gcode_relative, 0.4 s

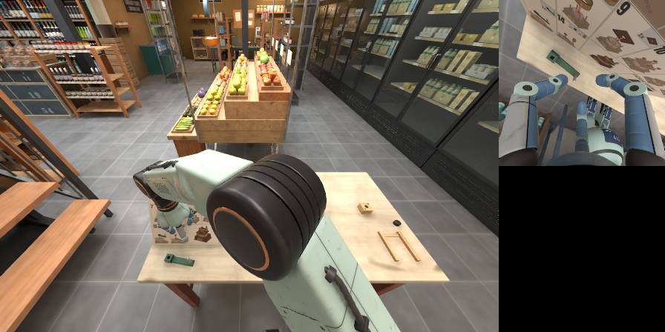R 348 444 163, -2 -1 -100, 6 -100 0, 50, tips 0 -33 147, 28 16 146, -28 16 146. Base. Head 0 41. Camera 59 210 717, 75 0 -66, 0 -100 0

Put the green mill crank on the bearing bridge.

G91 G1 X-30.7 Y55.9 Z-66.5 A0.1 B-0.7 C-10.3 S50.0
